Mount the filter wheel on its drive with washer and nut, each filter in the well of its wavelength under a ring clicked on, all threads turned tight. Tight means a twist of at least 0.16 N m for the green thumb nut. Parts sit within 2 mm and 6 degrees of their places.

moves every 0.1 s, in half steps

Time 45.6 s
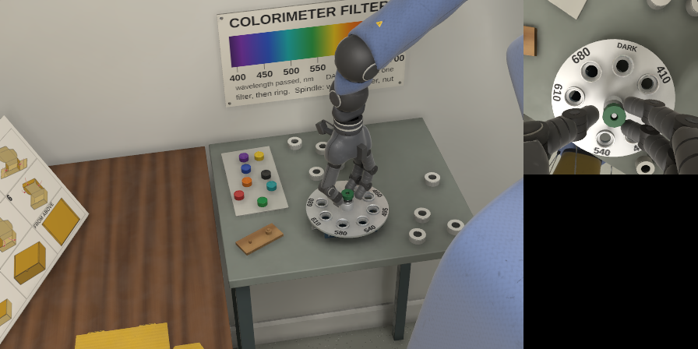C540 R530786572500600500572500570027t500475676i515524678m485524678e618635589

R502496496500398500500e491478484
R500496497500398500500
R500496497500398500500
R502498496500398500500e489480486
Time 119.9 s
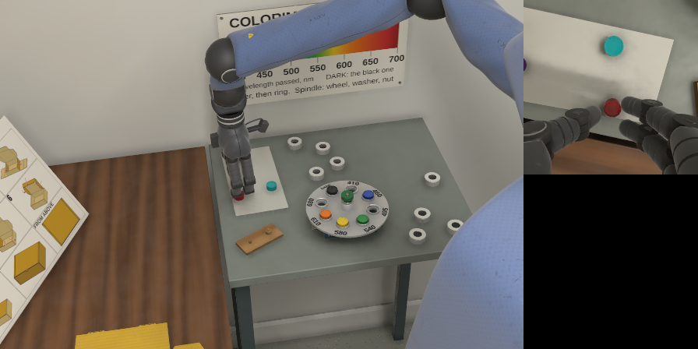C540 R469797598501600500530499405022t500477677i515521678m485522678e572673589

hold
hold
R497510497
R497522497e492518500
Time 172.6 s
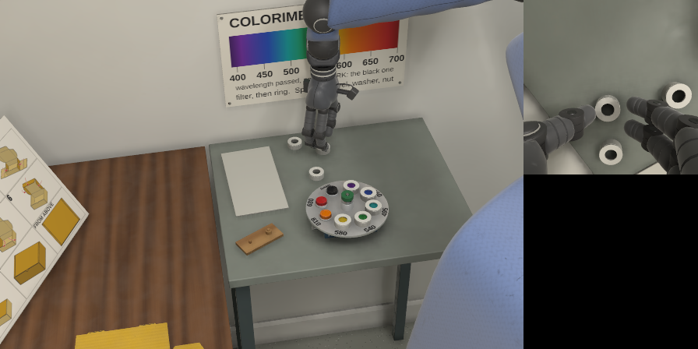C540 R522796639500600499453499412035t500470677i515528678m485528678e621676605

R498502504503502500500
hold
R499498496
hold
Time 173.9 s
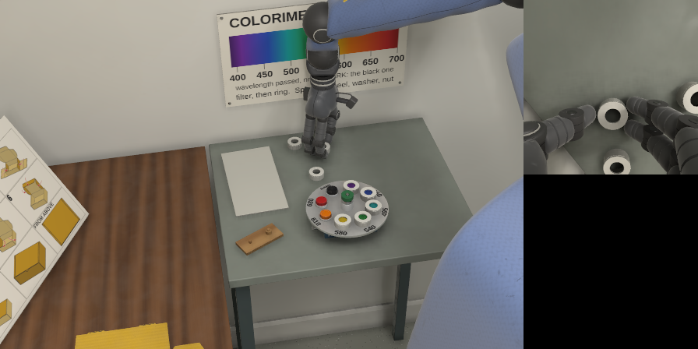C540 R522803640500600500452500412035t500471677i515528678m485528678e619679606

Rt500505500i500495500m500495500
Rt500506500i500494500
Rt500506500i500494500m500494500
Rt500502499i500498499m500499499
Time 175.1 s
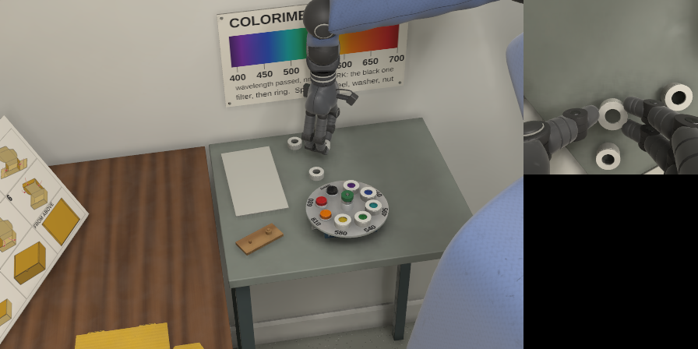C540 R522798635500600500452500412027t500475677i515524678m485524678e621676605

R492464392
R491460379500500500500e506464492
R491462377e493444484
R491464374e489450486
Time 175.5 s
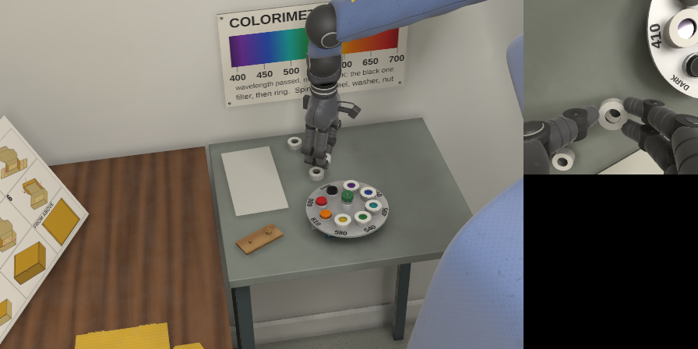C540 R520790611500600501452501412027t500475677i515524678m485524678e623668604

R493468372e488470490
R493478372
R491488371
R491496377
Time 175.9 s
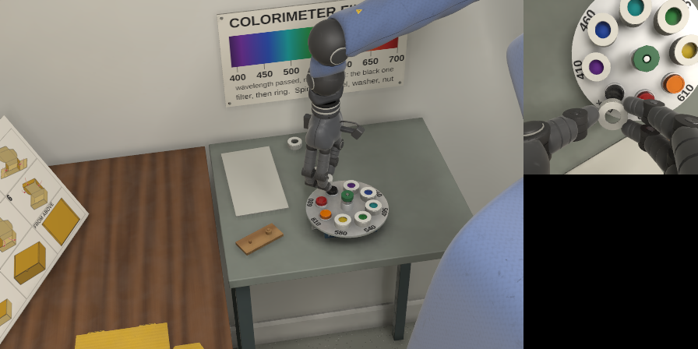C540 R519786585500600501452501412027t500475677i515524678m485524678e620663602

R491498388e465500495
R493504413
R495508442
R498508472
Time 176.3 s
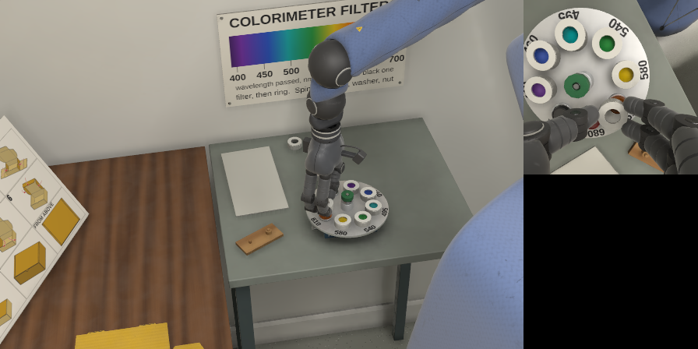C540 R518787567500600501452501412027t500475677i515524678m485524678e614663601

hold
hold
hold
R499502496
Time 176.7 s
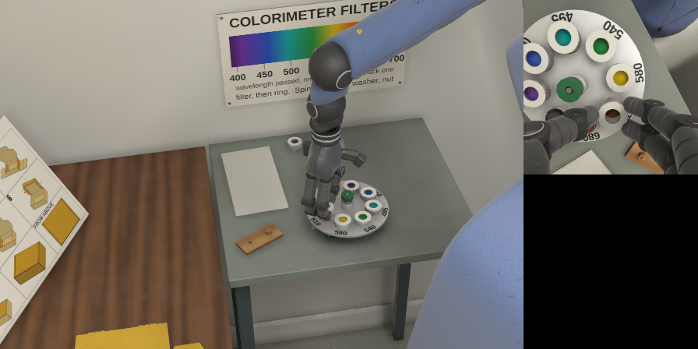C540 R518787566500600500452500412027t500475677i515524678m485524678e614663601

R500506497
R500510497
R500510497
R500510497
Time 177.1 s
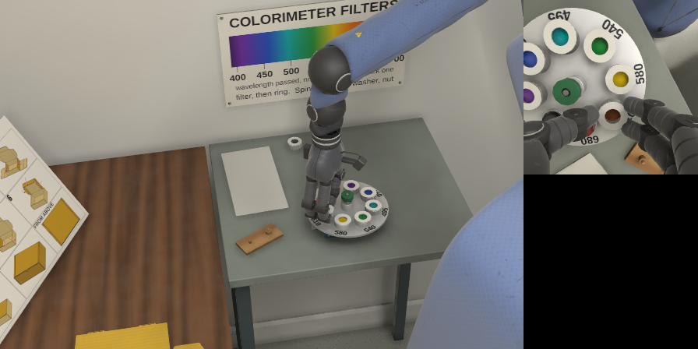C540 R518790566500600500452500412027t500475677i515524678m485524678e613665601

R499508499
hold
hold
hold
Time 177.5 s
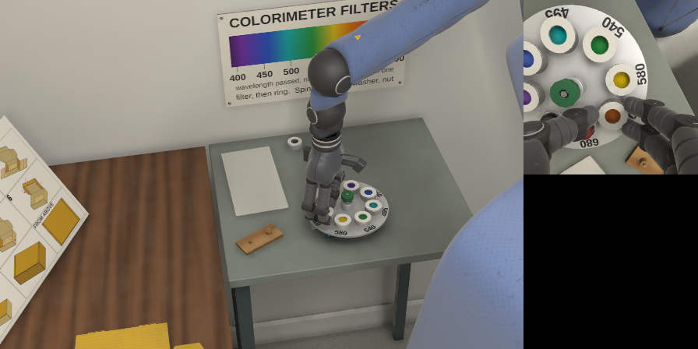C540 R518791566500600500452500412027t500475677i515524678m485524678e613666602

R500498497500498500500t500505499i500496499m500496499
Rt500499500i500499500m500499500
Rt500499500i500502500m500502500
R499496499501502499500t500498500i500503500m500503500
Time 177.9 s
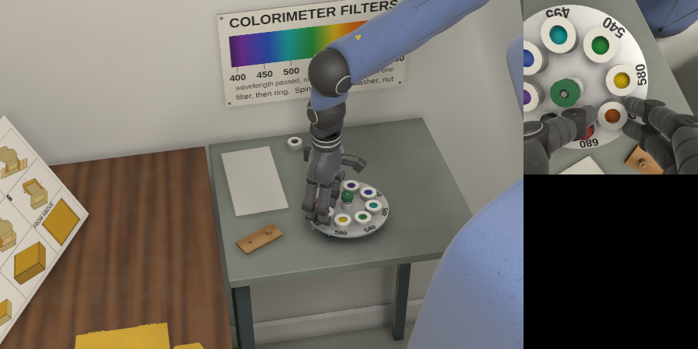C540 R518791566500600500453500412030t500473677i515525679m485525678e613666602

R500480497t500497500i500503500m500503500
R499464501
R495460524500506500500e519476496
R490468553500514500500
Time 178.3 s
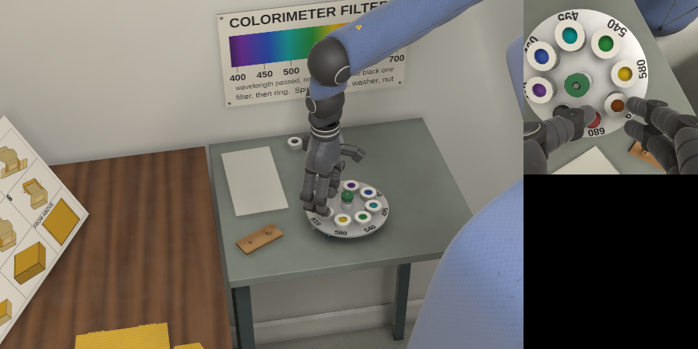C540 R518785570500600500449500414035t500470677i515528679m485528678e614662601

R484484591500524500500
R479496618500530500500
R478506631500534500500e504520507
R476510632501534501500e494520505
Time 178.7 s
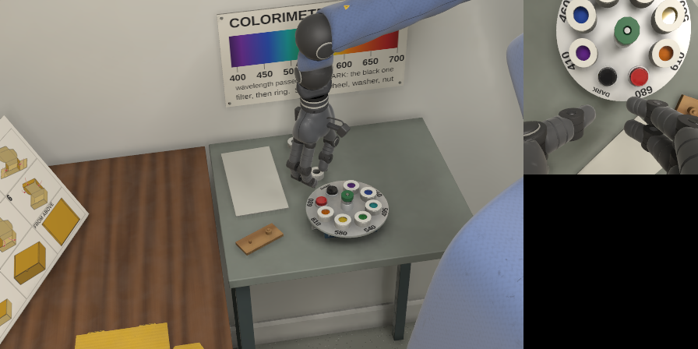C540 R513785595500600499432499427035t500470677i515528679m485528678e616664602

R478514631503534500500e486526505
R478518631503534500500e479534506
R478522631503534500500e469536505
R478526628503534500500e459540503
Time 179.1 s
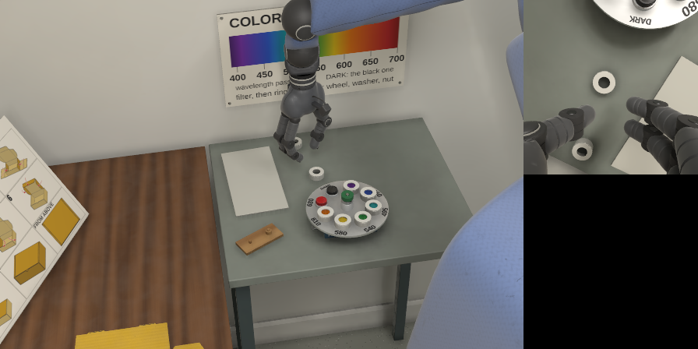C540 R509789623501600499416500445035t500470677i515528679m485528678e612670603

R478530622504532502500e455542501
R480530613504528502500
R485526586504522502500
R490522553503516500500
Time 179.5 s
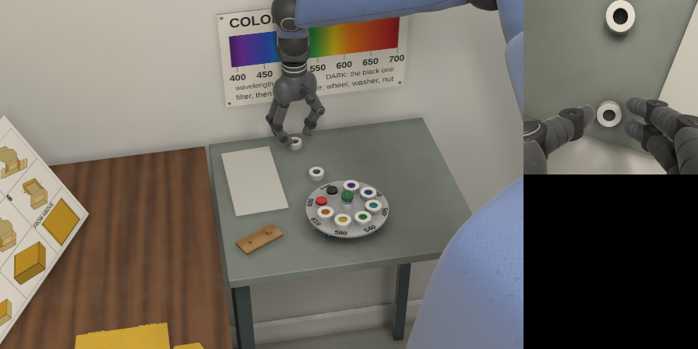C540 R506796644500600499408500462035t500470677i515528679m485528678e603678602

R495512524
R497502506
hold
hold
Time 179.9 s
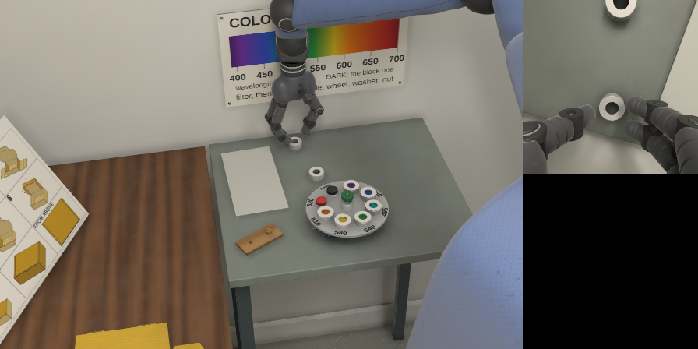C540 R505797646500600500407500464035t500470677i515528679m485528678e601679602

R500510497
R500524497
R500530497
R499522499
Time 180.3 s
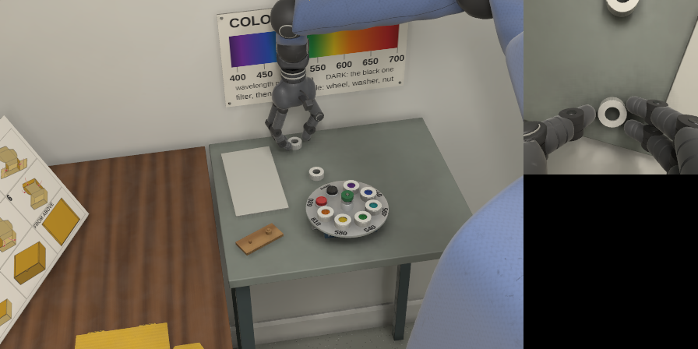C540 R505802646500600500407500464035t500470677i515528679m485528678e601682603

R499510499
R500502497
hold
hold
Rt500505500i500495500m500495500
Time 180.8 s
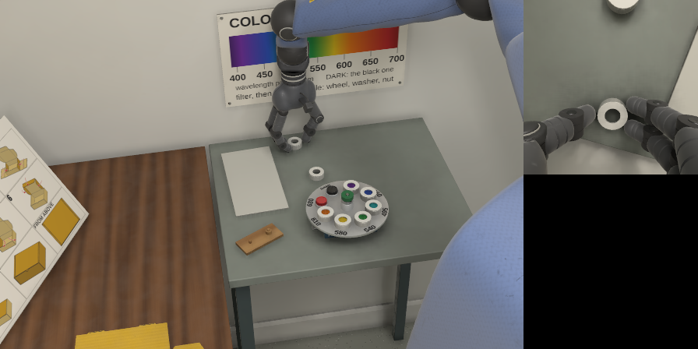C540 R505803646500600500407500464035t500470677i515528679m485528678e601683603

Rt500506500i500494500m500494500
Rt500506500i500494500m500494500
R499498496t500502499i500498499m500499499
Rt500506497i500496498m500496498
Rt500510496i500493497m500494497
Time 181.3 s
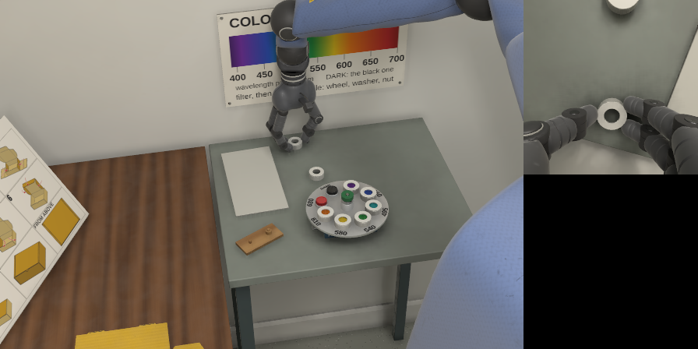C540 R505803646500600500407500464028t500474677i515524678m485524678e601683603

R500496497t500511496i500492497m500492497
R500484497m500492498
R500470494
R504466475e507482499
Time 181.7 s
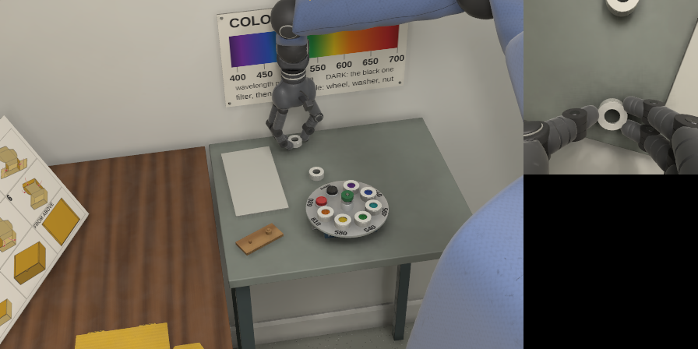C540 R505801646500600500407500464022t500477675i515522677m485522677e601682603

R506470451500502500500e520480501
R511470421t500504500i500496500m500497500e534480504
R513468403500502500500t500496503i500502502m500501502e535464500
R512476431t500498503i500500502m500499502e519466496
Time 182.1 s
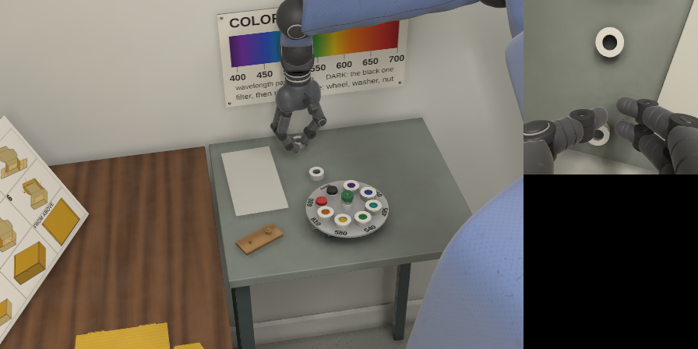C540 R507795632500600501406500465010t500484674i515516676m485516677e609675603

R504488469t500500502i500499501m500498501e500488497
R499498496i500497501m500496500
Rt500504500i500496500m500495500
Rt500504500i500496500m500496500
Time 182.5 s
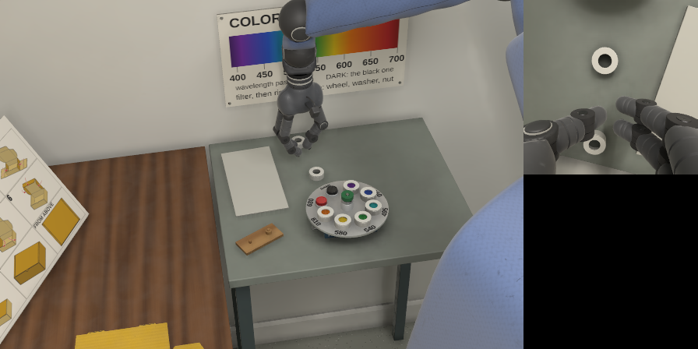C540 R508794629500600500406500465007t500485676i515515678m485513678e609673603

Rt500504500i500495500m500495500
R500496497t500498500i500502500m500502500
R500498511500502500500t500488500i500512500m500513500
R498498532t500483500i500516500m500518500
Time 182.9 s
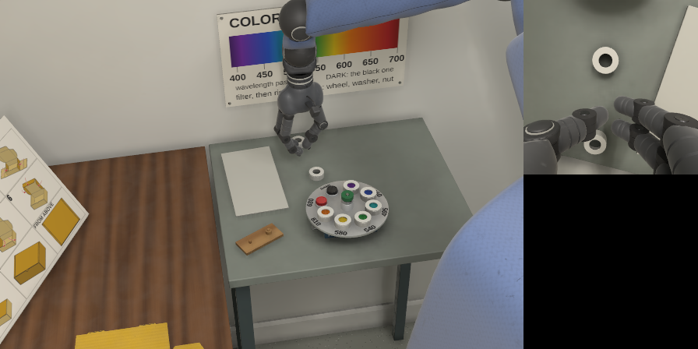C540 R508794629500600500406500465009t500483676i515515678m485514678e609673603

R498502557500504500500
R498506574500508500500
R499510569i500503500
R498514551503504500500
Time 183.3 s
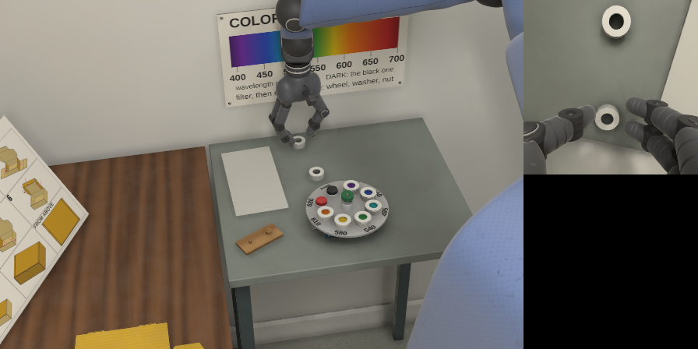C540 R508795643500600499405500469035t500470676i515527678m485528678e605676603

R499510525
R500502506503502500500
hold
hold
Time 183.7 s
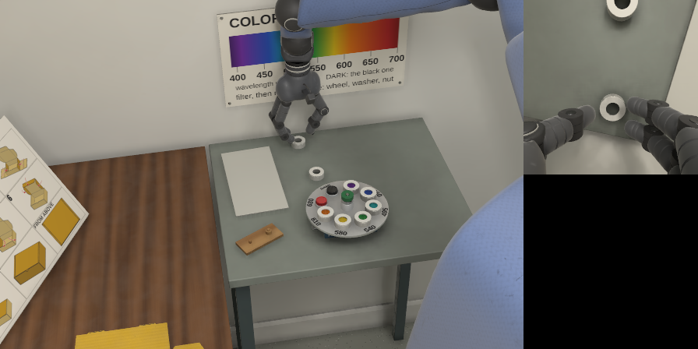C540 R508797647500600500404500470036t500470676i515528678m485528678e604678603

R499510499
R499522499e486514500
R499530499
R497522497
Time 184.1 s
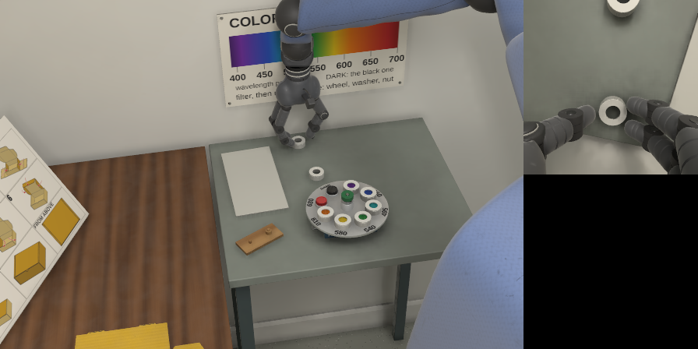C540 R507801647500600500405500470036t500470676i515528678m485528678e603679603

R500514497500500500500
hold
hold
hold
Rt500504500i500495500m500495500
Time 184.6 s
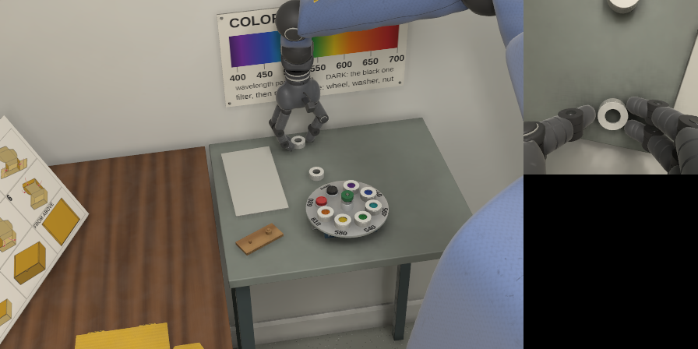C540 R508803647500600500405500470036t500470676i515528678m485528678e602681603

hold
Rt500504500m500495500
Rt500499500i500499500m500499500
Rt500503499i500498499m500498499
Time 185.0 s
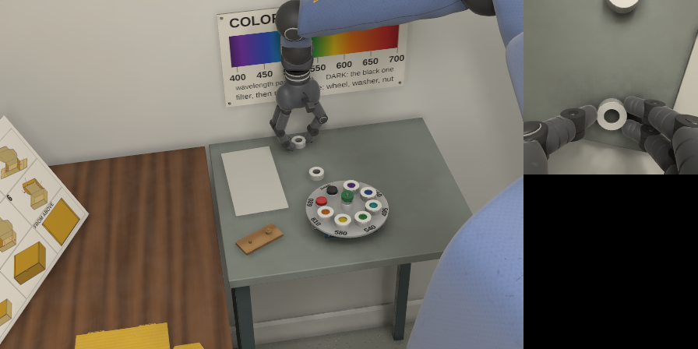C540 R508803647500600500405500470030t500472676i515525678m485525678e602681603

Rt500507498i500495498m500495498
Rt500510497i500493498m500493498
hold
R500490497
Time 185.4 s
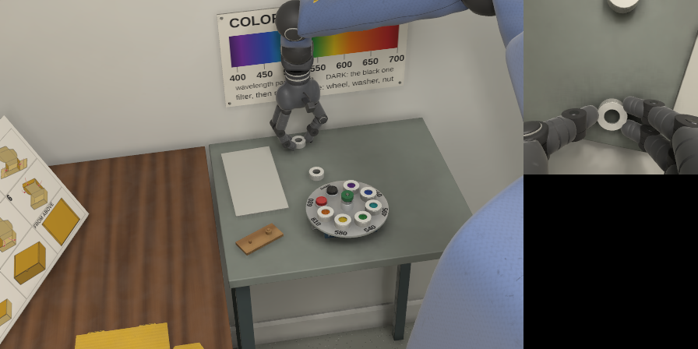C540 R508803647500600500405500470027t500474676i515523677m485524678e602681603

R500476497m500493498
R502468484
R503470462
R506472434
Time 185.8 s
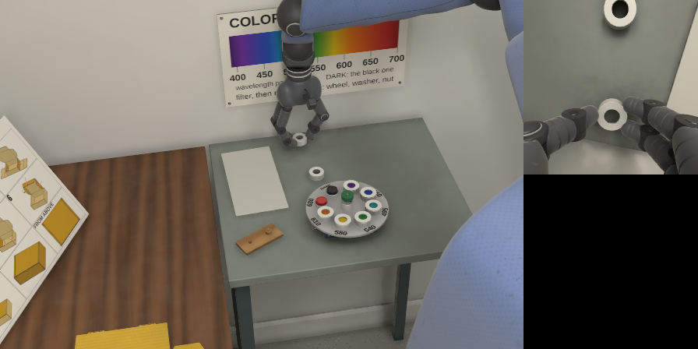C540 R508798642500600500405500470027t500474676i515523677m485524678e605678603

R510466408
R515464390e537472501
R514464383
R515468379
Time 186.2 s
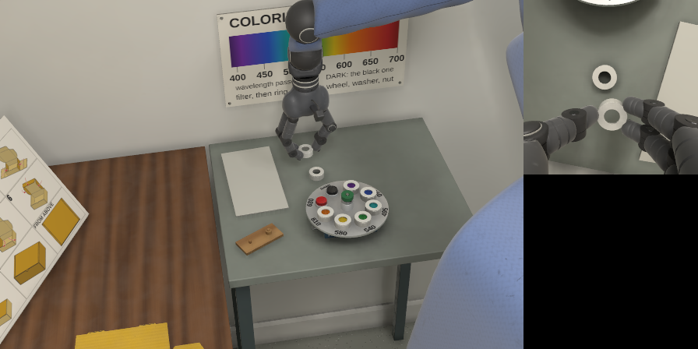C540 R511791620499600501405500470027t500474676i515523677m485524678e614672603

R515474379e514462492
R515478379e506450486
R515478376e503464489
R514486377e503490497
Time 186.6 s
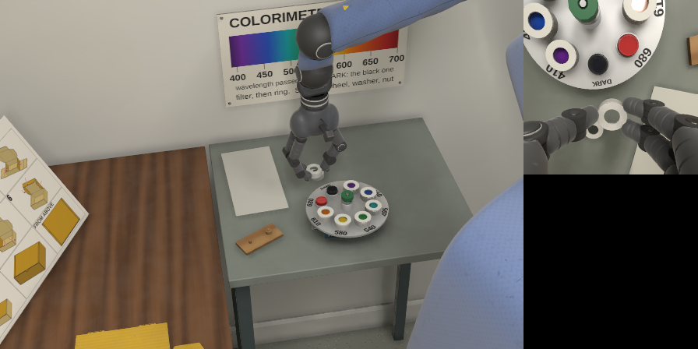C540 R515787595499600501405500470027t500474676i515523677m485524678e617663601

R515490387e499496499
R511498407
R506506434
R501508460
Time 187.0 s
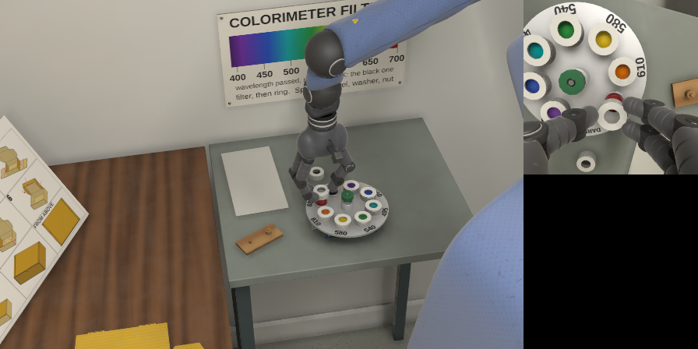C540 R517787578499600501404500470027t500474676i515523677m485524678e616662601

R501504483
hold
R500498497499500499500
hold
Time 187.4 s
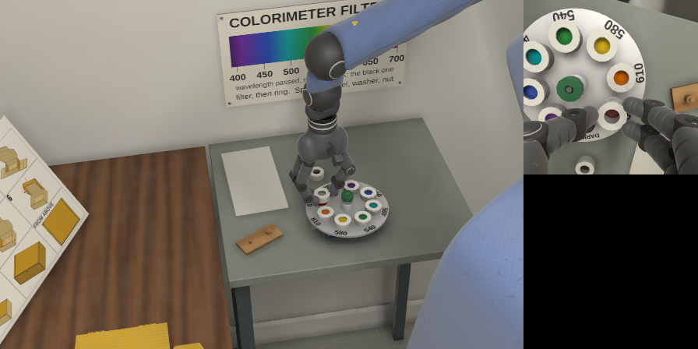C540 R517788577500600500404500470027t500474676i515523677m485524678e616663601

hold
R499502496
R499504496
R499508496
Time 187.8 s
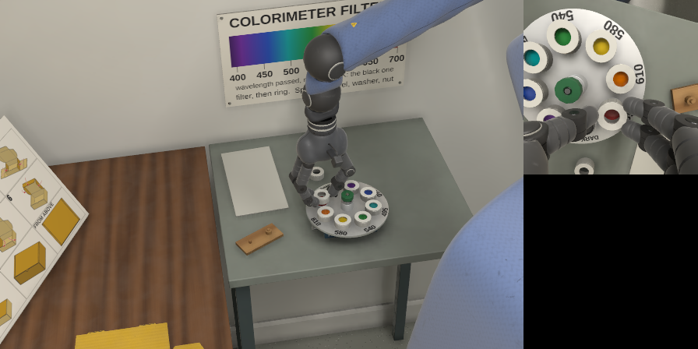C540 R517789577500600500405500470027t500474676i515523677m485524678e615664601

R500508497
R500508497
R500508497
hold
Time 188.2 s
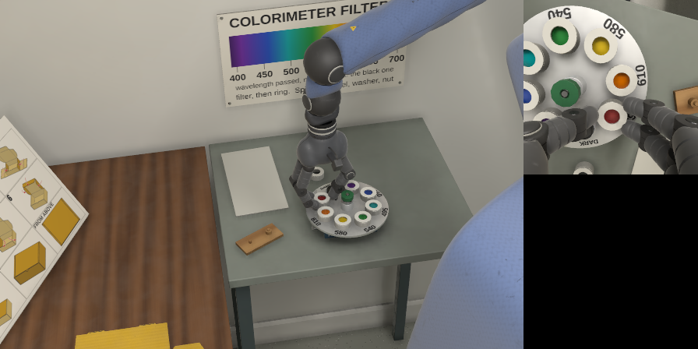C540 R517791577500600500405500470027t500474676i515523677m485523678e615665602

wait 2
Rt500504499i500497499m500497499
R499498499500498500500t500500499i500499500m500499500
Rt500498500i500502500m500501500
R500496497500500500500t500498500i500502500m500502500
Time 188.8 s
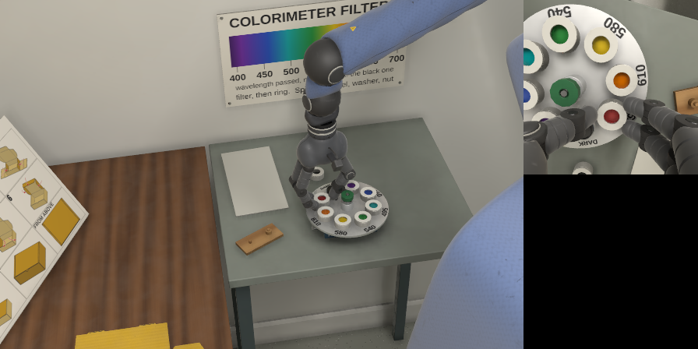C540 R517791577500600500405500469029t500472676i515524678m485524678e615665602

R500480497i500502500m500502500
R499464501500504500500
R498466527500514500500i500501500m500502500e513482496
R500482558500524500500i500502500
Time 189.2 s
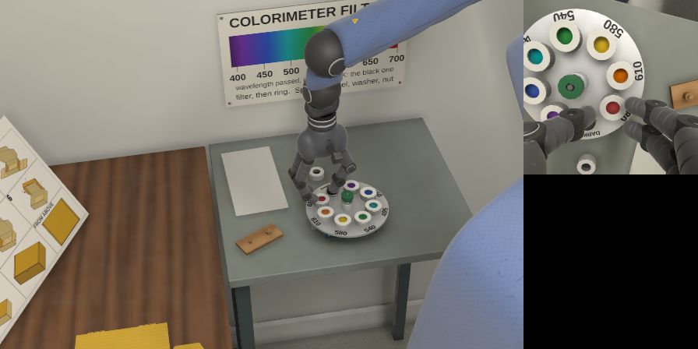C540 R517786579500600500404500474032t500472676i515526678m485526678e616662601

R500504593500538500500
R499524616500546500500
R499538622501548499500e505544514
R499542610503546500500t500499500e500540511
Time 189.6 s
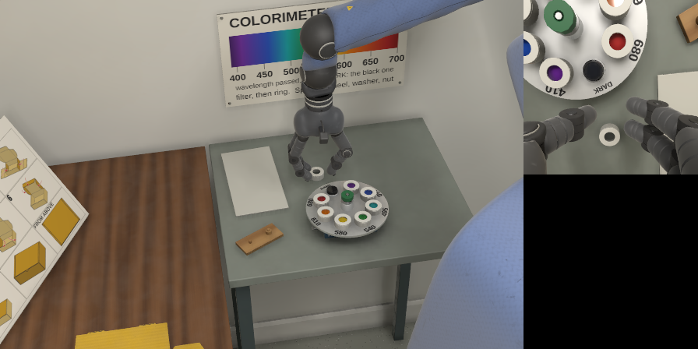C540 R517790602500600499400500504034t500472676i515528678m485527678e619668603

R499538581503534500500
R501530551503522500500
R499514523503512500500
hold
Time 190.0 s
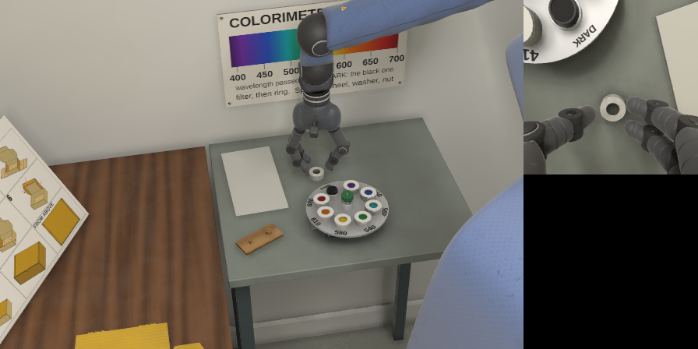C540 R517797614501600499402501522034t500471676i515528678m485528678e619674605

hold
hold
R499510499
R499524499
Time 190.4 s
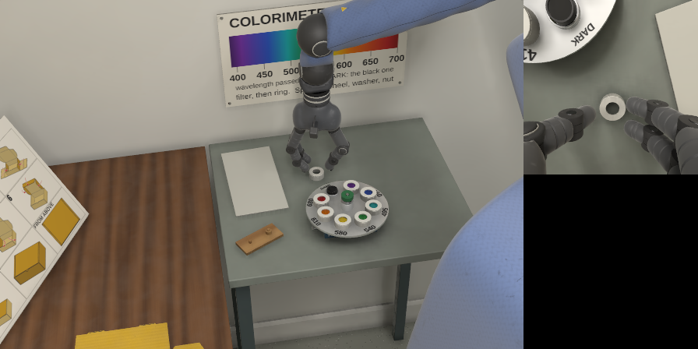C540 R517798615500600500403500522035t500471676i515528678m485528678e619674605

R500530497
R500522497
R500512497
hold
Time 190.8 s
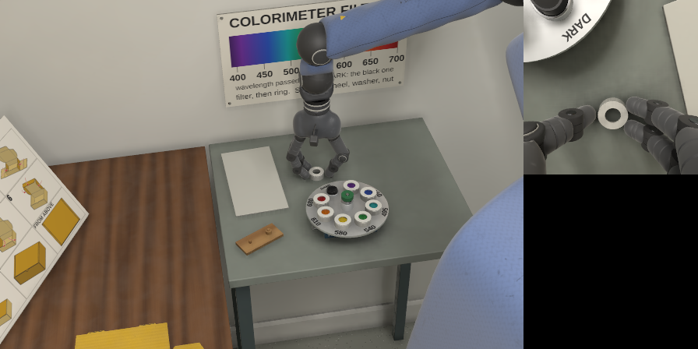C540 R517803615500600500403501522035t500471676i515528678m485528678e618678605

hold
hold
Rt500504500i500496500m500495500
hold
Ri500496500
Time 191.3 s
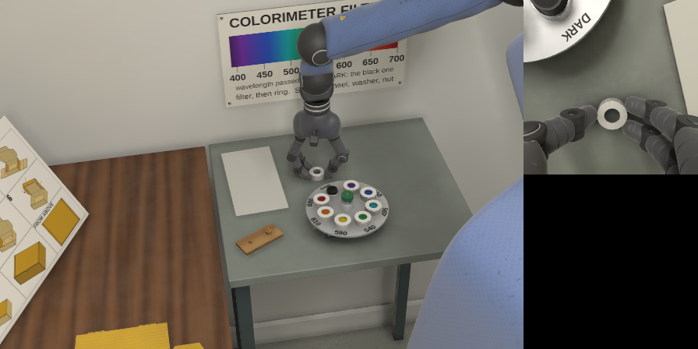C540 R517803615500600500403500522030t500473676i515525678m485525678e618678605

Rt500499500i500501500m500499500
R499498496t500503499i500498499m500498499
Rt500507498i500495498m500495498
Rt500510497i500493498m500493498
hold
R500490497
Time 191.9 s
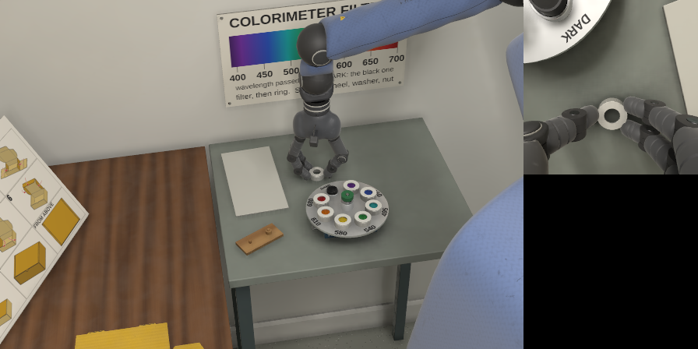C540 R517803614500600500403500522027t500474676i515524677m485523678e618678605

R500476497
R502466487501504501500e509482497
R507462466500512500500e514480498
R512454440500520500500e520480498
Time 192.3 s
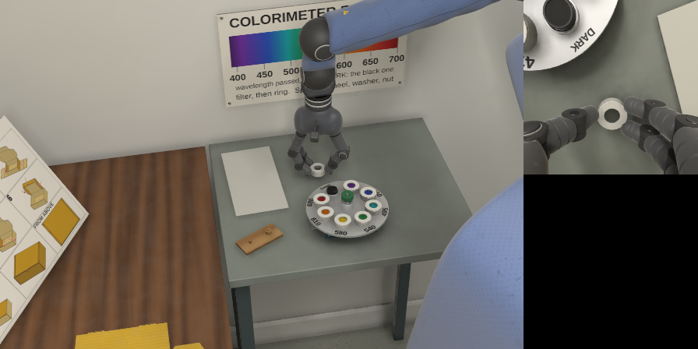C540 R518798612500600500403500526027t500474676i515524677m485523678e620674605

R515442417500530500500e526480498
R521440403500536500500e522458491
R522450397499538499500e512446486
R518472411499532499500e505466490
